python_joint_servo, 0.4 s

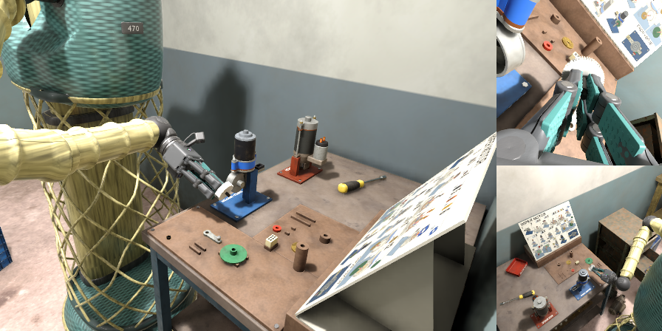R joints 60 30 61 131 -22 103 79, 510 -1 97, 91 7 -40, 26 -86 45, 7. Torso joints 820. Base. Camera 1003 -466 490, -57 69 -43, 75 66 6
arm.servo_j([1.043, 0.523, 1.068, 2.293, -0.390, 1.794, 1.375])
arm.gripper.move(0.007)
torso.move(0.820)
base.move(0.000, 0.000, 0.000)

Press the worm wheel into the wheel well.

arm.servo_j([0.791, 0.398, 1.031, 2.141, -0.898, 2.011, 1.579])
arm.gripper.move(0.000)
